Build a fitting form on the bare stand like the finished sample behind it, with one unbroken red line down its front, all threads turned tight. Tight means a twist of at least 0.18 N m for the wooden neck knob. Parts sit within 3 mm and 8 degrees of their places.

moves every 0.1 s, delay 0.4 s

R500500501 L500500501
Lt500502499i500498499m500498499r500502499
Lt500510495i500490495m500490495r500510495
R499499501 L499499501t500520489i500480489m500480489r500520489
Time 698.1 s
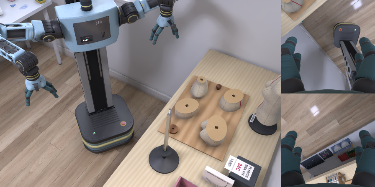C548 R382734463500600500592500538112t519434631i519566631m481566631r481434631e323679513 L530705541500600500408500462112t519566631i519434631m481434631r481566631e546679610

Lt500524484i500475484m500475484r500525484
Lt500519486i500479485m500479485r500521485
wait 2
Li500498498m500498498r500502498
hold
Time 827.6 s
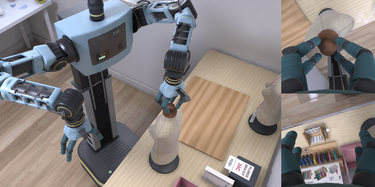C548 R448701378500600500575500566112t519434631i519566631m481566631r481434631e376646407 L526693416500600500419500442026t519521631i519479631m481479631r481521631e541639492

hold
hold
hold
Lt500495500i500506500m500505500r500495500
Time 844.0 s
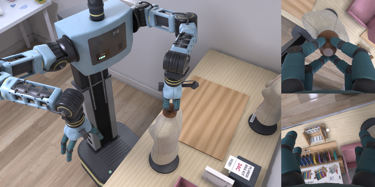C548 R448701378500600500575500566112t519434631i519566631m481566631r481434631e376646407 L527694415500600500496500400007t519511629i519488630m481498630r481507631e545653489

L499499502i505530481
L499499502500500499500t499489495i502523487m500522486r500474484
L499499502500496499500t499496499i501508497m500508496r500490496
L499499502500491499500t500501500i500499500m500499500r500501500
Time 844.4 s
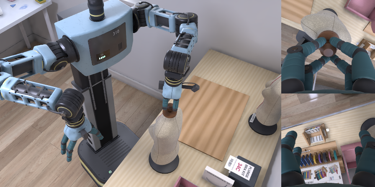C548 R448701378500600500575500566112t519434631i519566631m481566631r481434631e376646407 L527694415500600500483500401005t519510629i519489630m481499629r481508631e545653489

L499499502500484499500t500503500i500497500m500497500r500503500
L499499502500477500500t500505500i500495500m500495500r500505500
L499499502500462500500t499511501i500490500m500483501r500511499e498497500
L500499501500448500500t499513501i500489500m500481501r500511499
L501499501500436500500t499511501i500492501r500507500
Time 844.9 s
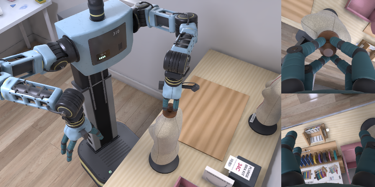C548 R448701378500600500575500566112t519434631i519566631m481566631r481434631e376646407 L527694415500600500485500401006t520511630i519488630m481499629r481509631e545653489

L501499500500431500500t499501501i500499501m500493501e496495498
L501499500500429500500t500497500
L501499501500428499500i500503500
L501499502500428500500t500498500e497495498
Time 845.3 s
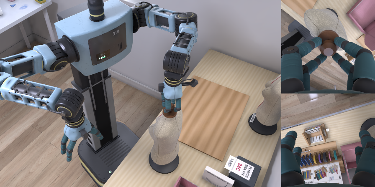C548 R448701378500600500575500566112t519434631i519566631m481566631r481434631e376646407 L526694415500600500522500402025t519521630i519479630m481486630r481519631e545652489

L501498502500428500500
L502499502500428500500
L502499502500428500500e498495501
L502499502500428500500
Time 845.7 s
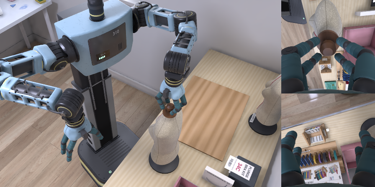C548 R448701378500600500575500566112t519434631i519566631m481566631r481434631e376646407 L527694414500600500577500436029t519523631i519477631m481479631r481522631e544651488

L502499502500428500500
L501499503500428500500e498494501
L501500503500431500500
L500500503500449500500
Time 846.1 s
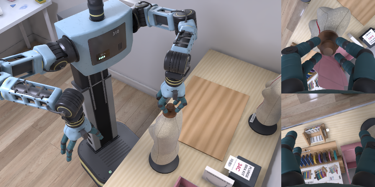C548 R448701378500600500575500566112t519434631i519566631m481566631r481434631e376646407 L527693415500600500598500518027t519521631i519478631m481479631r481522631e544650489

L500499503500470500500
hold
hold
hold
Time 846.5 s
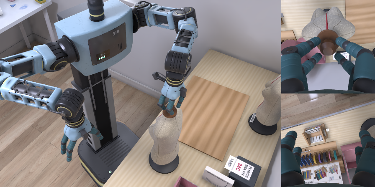C548 R448701378500600500575500566112t519434631i519566631m481566631r481434631e376646407 L528693415500600501557500582027t519521631i519478631m481479631r481522631e544648489

hold
Lt500495500i500505500m500506500r500494500
L500500501500501500500
L500500501500502500500t500495500i500505500m500506500r500494500
